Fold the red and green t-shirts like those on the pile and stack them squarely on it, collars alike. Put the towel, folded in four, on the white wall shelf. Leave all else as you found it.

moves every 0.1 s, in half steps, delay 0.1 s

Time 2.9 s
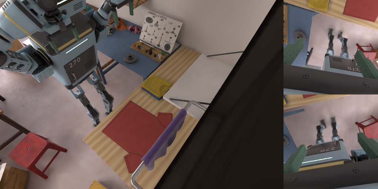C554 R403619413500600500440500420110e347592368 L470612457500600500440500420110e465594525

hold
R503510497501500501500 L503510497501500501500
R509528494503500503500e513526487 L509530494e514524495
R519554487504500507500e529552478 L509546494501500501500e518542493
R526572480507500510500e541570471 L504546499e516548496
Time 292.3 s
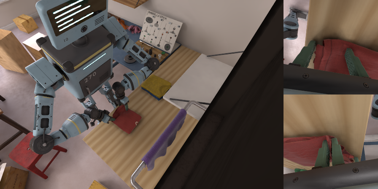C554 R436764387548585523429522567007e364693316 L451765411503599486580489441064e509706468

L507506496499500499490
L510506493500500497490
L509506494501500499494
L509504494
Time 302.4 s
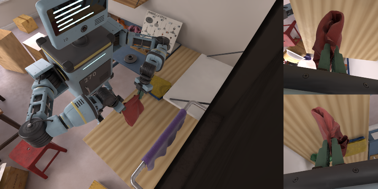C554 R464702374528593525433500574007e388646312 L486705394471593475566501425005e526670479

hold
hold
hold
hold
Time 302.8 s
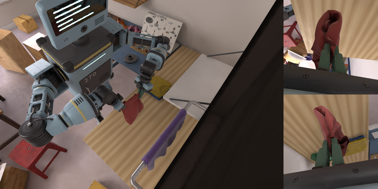C554 R463701375528593524434500575007e388646312 L486704394471593476566501425005e526670479

hold
hold
hold
hold
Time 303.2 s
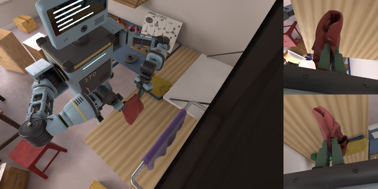C554 R463701375528593525434500575007e388646312 L486704394471593476566501425005e526670479

hold
hold
hold
hold
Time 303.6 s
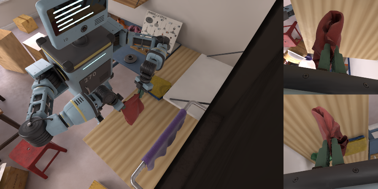C554 R463701375528593525434500575007e388646312 L486704394471593476566501425005e526670479

hold
hold
hold
hold
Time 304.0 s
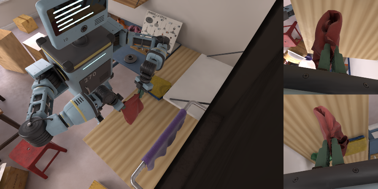C554 R463701375528593525434500575007e388646312 L486704394471593476566501425005e526670479

hold
hold
hold
hold
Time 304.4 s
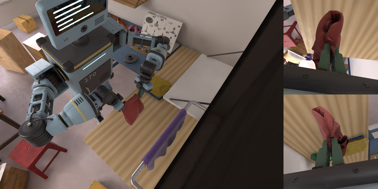C554 R463701375528593525434500575007e388646312 L486704394471593476566501425005e526670479

hold
hold
hold
hold
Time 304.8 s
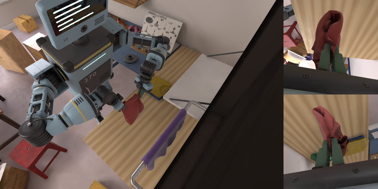C554 R463701375528593525434500575007e388646312 L486704394471593476566501425005e526670479

hold
hold
hold
hold
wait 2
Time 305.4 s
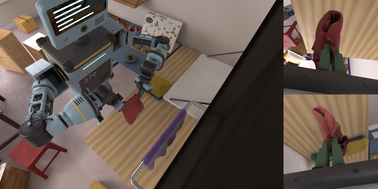C554 R463701375528593525434500575007e388646312 L486704394471593476566501425005e526670479

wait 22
B500503507
B500508522
B499514539
B498519553
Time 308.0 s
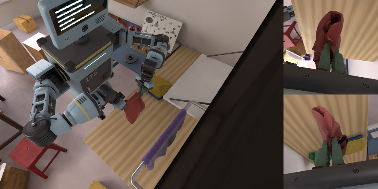C554 R467701379527593526431500572007e393646313 L489704399472593475569501428005e526670484

B498522562
B497524566
B497523564
B498520556
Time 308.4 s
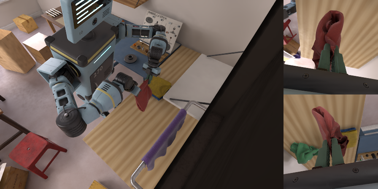C554 R484701402522593530418500558007e421646322 L502704426477593470581501442005e522670514

B499515544
B499509527
B500504511
hold
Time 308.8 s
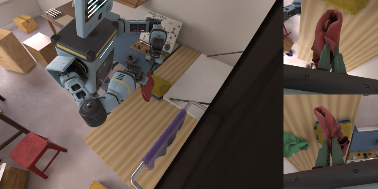C554 R492701417518593532412500548007e441646333 L506704443481592467587501451005e515670536

hold
hold
hold
hold
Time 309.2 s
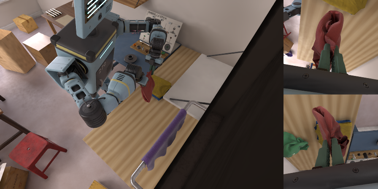C554 R492701417518593533412500548007e442646333 L506704443481593467587501451005e515670536

hold
hold
hold
hold
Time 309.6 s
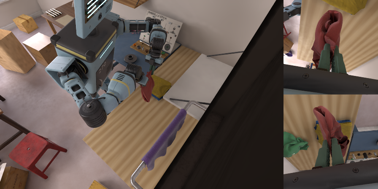C554 R492701417518593533412500548007e442646333 L506704443481593467587501451005e515670536

hold
hold
hold
R503500520501500501500 L504500518501502501500
R507500541503502503500 L509500538503504503500
